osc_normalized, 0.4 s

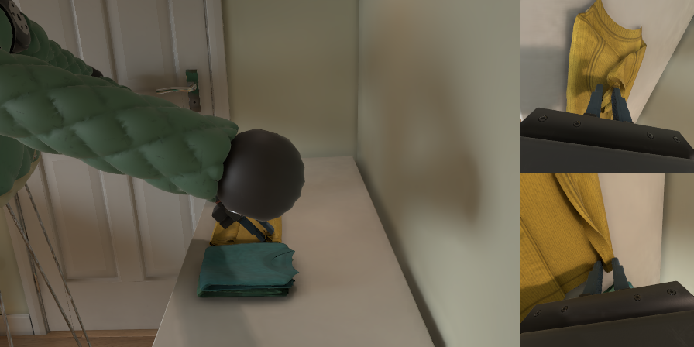R 637 69 788, 63 -12 -76, 75 -15 65, 18. L 614 342 796, 63 -12 -77, 75 -15 64, 18. Base. Camera 493 -974 1314, 13 93 -34, 99 -15 -5

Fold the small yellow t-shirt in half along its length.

[-0.108, 0.019, 0.004, 0.000, 0.000, 0.000, 0.67, -0.122, 0.022, 0.010, 0.000, 0.000, 0.000, 0.68, 0.000, 0.000, 0.000]
